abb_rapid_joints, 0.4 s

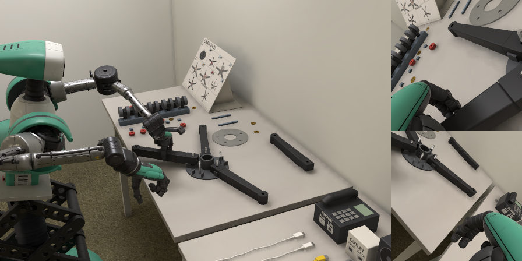R joints 74 133 -59 126 124 -51 -24, 348 -453 184, 0 0 -100, 96 27 0, 50, tips 15 14 124, 23 79 125, 6 79 125, -10 40 66, -22 39 60. L joints 109 3 -105 81 73 -103 131, 530 -15 41, -5 3 -100, -58 -82 1, 26, tips 14 -27 124, 23 -67 125, 6 -67 125, -10 -43 56, -22 -42 50. Torso joints 165. Base. Camera 102 -1508 954, 31 83 -46, 93 -37 -3
T_ROB_R: MoveAbsJ [74.4,132.9,-59.4,125.9,124.2,-50.8,-23.6], vmax, fine, tool0;
T_ROB_R: g_MoveTo 50.4;
T_ROB_R: Set_thumb [14.8,14.0,124.3];
T_ROB_R: Set_index [23.4,79.5,125.5];
T_ROB_R: Set_middle [6.1,79.3,125.3];
T_ROB_R: Set_ring [-10.3,39.9,66.1];
T_ROB_R: Set_little [-21.6,38.7,59.8];
T_ROB_L: MoveAbsJ [108.5,2.8,-105.4,81.4,72.7,-103.0,130.8], vmax, fine, tool0;
T_ROB_L: g_MoveTo 25.6;
T_ROB_L: Set_thumb [13.9,-26.5,124.0];
T_ROB_L: Set_index [23.2,-67.2,124.9];
T_ROB_L: Set_middle [5.9,-67.1,125.0];
T_ROB_L: Set_ring [-10.0,-43.4,55.5];
T_ROB_L: Set_little [-22.0,-41.9,50.5];
Set_torso [165.0];
Set_base [0.0,0.0,0.0];

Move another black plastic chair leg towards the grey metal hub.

T_ROB_R: MoveAbsJ [74.4,132.9,-59.4,126.0,124.2,-50.8,-23.5], vmax, fine, tool0;
T_ROB_R: g_MoveTo 50.5;
T_ROB_R: Set_thumb [14.9,14.2,124.2];
T_ROB_R: Set_index [23.4,80.1,125.5];
T_ROB_R: Set_middle [6.1,79.0,125.2];
T_ROB_R: Set_ring [-10.3,39.9,66.0];
T_ROB_R: Set_little [-21.4,38.7,59.9];
T_ROB_L: MoveAbsJ [107.2,3.2,-105.7,82.4,71.5,-101.8,133.4], vmax, fine, tool0;
T_ROB_L: g_MoveTo 10.7;
T_ROB_L: Set_thumb [17.8,-57.6,111.9];
T_ROB_L: Set_index [21.4,-51.1,119.9];
T_ROB_L: Set_middle [5.6,-52.0,118.9];
T_ROB_L: Set_ring [-10.1,-43.7,55.4];
T_ROB_L: Set_little [-21.5,-41.5,50.8];
Set_base [-0.1,0.0,0.0];
